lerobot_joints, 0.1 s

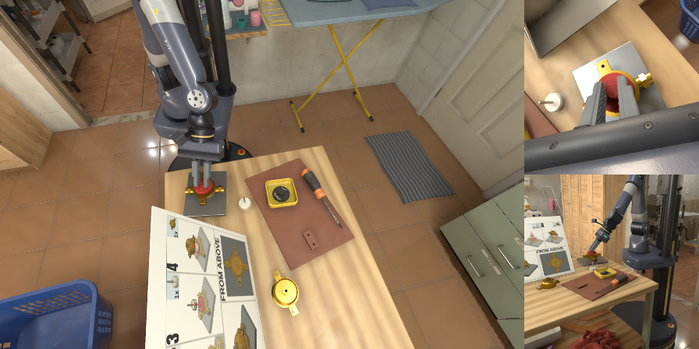R joints -36 19 115 -59 28 -91, 449 172 937, 61 -5 -79, -8 -100 0, 17. Torso joints 462. Base. Camera 774 362 1507, -53 -3 -84, -7 100 0
{"j1.pos": -35.8, "j2.pos": 19.3, "j3.pos": 115.0, "j4.pos": -58.5, "j5.pos": 27.6, "j6.pos": -91.0, "grip.pos": 15, "t1.pos": 461.8, "forward.pos": 0.0, "left.pos": 0.0, "turn_left.pos": 0.0}

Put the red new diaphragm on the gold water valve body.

{"j1.pos": -35.8, "j2.pos": 20.5, "j3.pos": 115.5, "j4.pos": -61.2, "j5.pos": 26.8, "j6.pos": -88.0, "grip.pos": 13, "t1.pos": 461.9, "forward.pos": 0.0, "left.pos": 0.1, "turn_left.pos": 0.0}
